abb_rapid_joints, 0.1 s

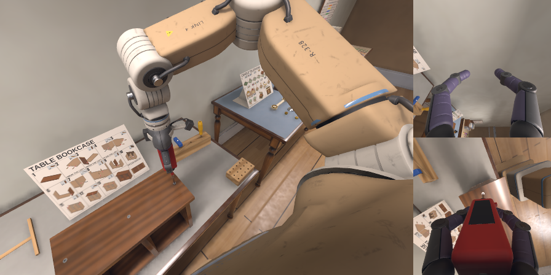R joints 119 15 -118 101 -66 23 18, 390 -161 423, 1 0 -100, -91 41 -1, 35, tips 0 -24 145, 0 27 146. L joints 115 30 -85 130 -85 -61 -3, 511 133 723, 97 -24 -1, 1 2 100, 47, tips 0 32 146, 0 -31 146. Torso joints 728. Base. Head -40 44. Camera 78 -52 821, 55 -46 -70, -64 -77 0
T_ROB_R: MoveAbsJ [118.7,14.9,-117.7,100.7,-65.8,23.1,18.0], vmax, fine, tool0;
T_ROB_R: g_MoveTo 34.5;
T_ROB_R: Set_thumb [0.0,-23.9,144.9];
T_ROB_R: Set_index [0.0,27.2,145.6];
T_ROB_L: MoveAbsJ [115.4,29.6,-84.8,129.9,-84.5,-61.3,-3.0], vmax, fine, tool0;
T_ROB_L: g_MoveTo 46.6;
T_ROB_L: Set_thumb [0.0,32.0,146.2];
T_ROB_L: Set_index [0.0,-31.2,146.5];
Set_torso [727.6];
Set_base [0.0,0.0,0.0];
Set_head [-40.0,44.0];

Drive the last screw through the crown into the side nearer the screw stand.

T_ROB_R: MoveAbsJ [117.9,14.9,-117.9,100.7,-65.8,22.4,19.7], vmax, fine, tool0;
T_ROB_R: g_MoveTo 19.8;
T_ROB_R: Set_thumb [0.0,15.4,122.6];
T_ROB_R: Set_index [0.0,-28.5,108.5];
T_ROB_L: MoveAbsJ [115.3,29.6,-84.8,129.9,-84.4,-61.2,-3.2], vmax, fine, tool0;
T_ROB_L: g_MoveTo 46.4;
T_ROB_L: Set_thumb [0.0,32.4,146.3];
T_ROB_L: Set_index [0.0,-31.4,146.5];
Set_head [-39.9,44.0];
